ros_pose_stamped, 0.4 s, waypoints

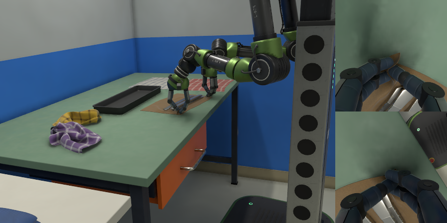R 374 -144 821, 0 0 -100, -91 42 0, 0, tips 0 1 142, 12 0 145, -12 1 145. L 381 162 822, 0 0 -100, 91 42 0, 0, tips 0 5 145, 12 -5 147, -12 -6 147. Base. Camera -250 1322 1204, 49 -82 -28, -87 -50 -5
right_pose: {position: {x: 0.3736, y: -0.1437, z: 0.8206}, orientation: {x: -0.539, y: 0.842, z: 0.000, w: 0.001}}
right_gripper: {position: 0.0000}
right_thumb: {thumb_x: 0.0000, thumb_y: 0.0010, thumb_z: 0.1421}
right_index: {index_x: 0.0115, index_y: 0.0001, index_z: 0.1448}
right_middle: {middle_x: -0.0115, middle_y: 0.0012, middle_z: 0.1453}
left_pose: {position: {x: 0.3808, y: 0.1621, z: 0.8221}, orientation: {x: 0.537, y: 0.844, z: -0.001, w: 0.001}}
left_gripper: {position: 0.0000}
left_thumb: {thumb_x: 0.0000, thumb_y: 0.0049, thumb_z: 0.1446}
left_index: {index_x: 0.0115, index_y: -0.0054, index_z: 0.1466}
left_middle: {middle_x: -0.0115, middle_y: -0.0060, middle_z: 0.1465}
base: {forward: 0.0000, left: 0.0000, turn_left: 0.000}

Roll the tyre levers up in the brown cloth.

right_pose: {position: {x: 0.3759, y: -0.1428, z: 0.8287}, orientation: {x: -0.539, y: 0.842, z: 0.000, w: 0.001}}
right_thumb: {thumb_x: 0.0000, thumb_y: 0.0198, thumb_z: 0.1293}
right_index: {index_x: 0.0115, index_y: -0.0171, index_z: 0.1348}
right_middle: {middle_x: -0.0115, middle_y: -0.0171, middle_z: 0.1347}
left_pose: {position: {x: 0.3827, y: 0.1627, z: 0.8301}, orientation: {x: 0.537, y: 0.844, z: -0.001, w: 0.001}}
left_thumb: {thumb_x: 0.0000, thumb_y: -0.0203, thumb_z: 0.1279}
left_index: {index_x: 0.0115, index_y: 0.0169, index_z: 0.1344}
left_middle: {middle_x: -0.0115, middle_y: 0.0160, middle_z: 0.1346}
